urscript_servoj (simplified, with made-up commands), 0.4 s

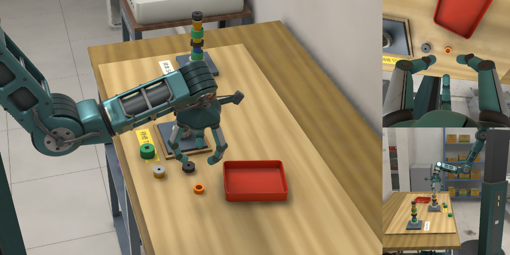R joints -60 19 86 36 -87 118, 238 409 123, 0 0 -100, 59 -81 0, 49, tips 0 -33 153, 29 16 153, -29 17 152. Torso joints 817. Base. Camera 878 -333 962, -52 59 -62, 75 67 0
servoj([-1.0540, 0.3270, 1.5097, 0.6280, -1.5179, 2.0599])
rq_move(170)
set_thumb([0.000, -0.033, 0.153])
set_index([0.029, 0.016, 0.153])
set_middle([-0.029, 0.017, 0.152])
set_torso([0.817])
set_base([0.000, 0.000, 0.0000])

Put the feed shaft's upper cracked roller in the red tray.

servoj([-1.1845, 0.4243, 1.6868, 0.5837, -1.6799, 2.3177])
set_thumb([0.000, -0.032, 0.153])
set_index([0.029, 0.017, 0.153])
set_base([0.000, 0.000, 0.0002])
